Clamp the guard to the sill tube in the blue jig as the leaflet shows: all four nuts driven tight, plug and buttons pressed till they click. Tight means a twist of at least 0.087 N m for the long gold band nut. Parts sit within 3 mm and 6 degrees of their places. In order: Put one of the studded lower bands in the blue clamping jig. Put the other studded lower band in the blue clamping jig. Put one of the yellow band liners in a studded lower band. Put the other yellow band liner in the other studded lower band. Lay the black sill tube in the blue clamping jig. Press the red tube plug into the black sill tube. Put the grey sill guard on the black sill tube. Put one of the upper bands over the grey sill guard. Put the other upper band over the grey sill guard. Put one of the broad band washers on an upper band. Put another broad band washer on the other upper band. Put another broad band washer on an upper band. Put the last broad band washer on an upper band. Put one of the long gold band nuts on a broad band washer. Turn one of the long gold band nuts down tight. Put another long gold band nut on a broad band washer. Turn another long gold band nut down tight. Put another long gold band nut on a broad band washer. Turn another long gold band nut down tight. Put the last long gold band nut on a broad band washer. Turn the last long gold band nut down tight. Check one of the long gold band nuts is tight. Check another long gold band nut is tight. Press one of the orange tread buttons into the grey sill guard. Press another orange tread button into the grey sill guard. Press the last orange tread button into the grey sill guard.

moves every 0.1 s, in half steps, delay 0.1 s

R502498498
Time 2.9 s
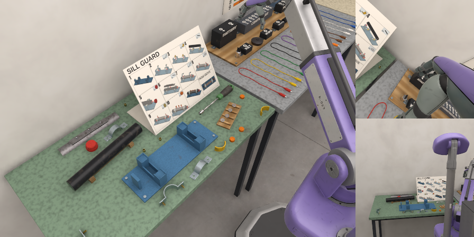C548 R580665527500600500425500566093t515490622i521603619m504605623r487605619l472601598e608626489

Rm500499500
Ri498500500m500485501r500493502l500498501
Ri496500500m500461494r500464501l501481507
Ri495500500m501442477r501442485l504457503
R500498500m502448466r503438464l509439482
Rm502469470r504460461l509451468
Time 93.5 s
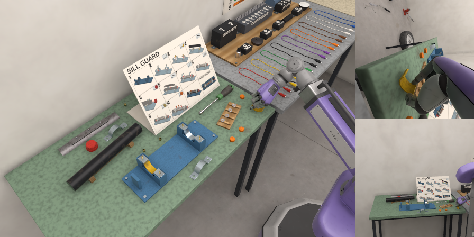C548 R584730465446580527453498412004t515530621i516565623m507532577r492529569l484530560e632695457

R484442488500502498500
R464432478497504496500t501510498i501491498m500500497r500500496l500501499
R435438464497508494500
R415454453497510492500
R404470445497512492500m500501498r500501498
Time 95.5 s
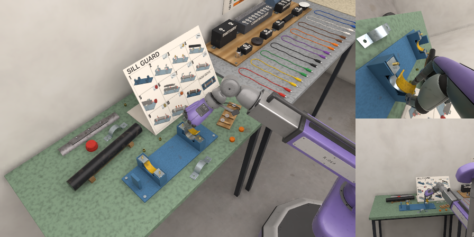C548 R511714424463587533431499427004t515530622i516564622m507533570r492529564l483531557e567678420

hold
hold
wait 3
R504498501
hold
R504496501
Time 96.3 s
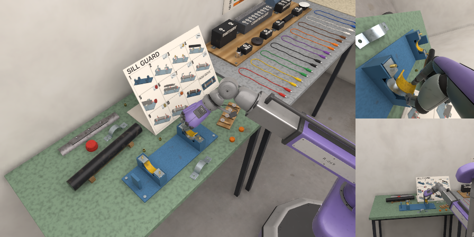C548 R509715423462586533431498427004t515530622i516564622m507533570r492529564l483531557e566679419

hold
hold
hold
R503506504490498489500
R503516506481498481500
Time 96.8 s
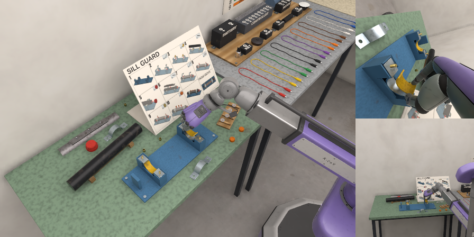C548 R509715423462587533431498427004t515530622i516564622m507533570r492529564l483531557e567679419

R501522506478498477500
R503524504483498483500
R503520504490498489500
R503518504
hold
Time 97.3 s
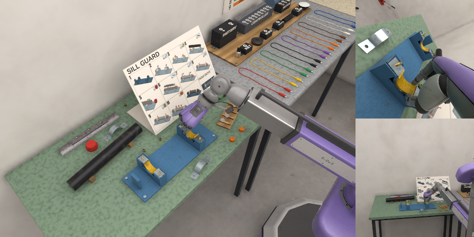C548 R510721424475595520433498426004t515530622i516564622m507533570r492529564l483531557e560680426

R502502500t501511497l501500500
hold
hold
Rt501505498i501496499
R502496502t500499500i500499500r500500501l500500501
Ri500501500r500500501
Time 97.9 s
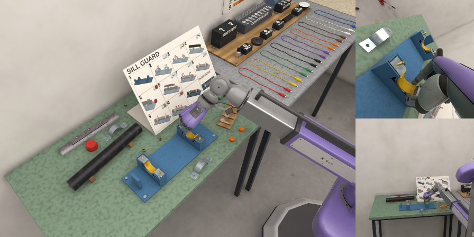C548 R510722424475595520433498426003t515530622i516565622m507533570r492529564l483531556e560682426

Rt500499500r499500500
Rt500499500i500501500r500500499
R502496500
R502492500t500495500i500505500m500500501r501500500
R502486500t500494500i500506500m500502505r499501505l500501504
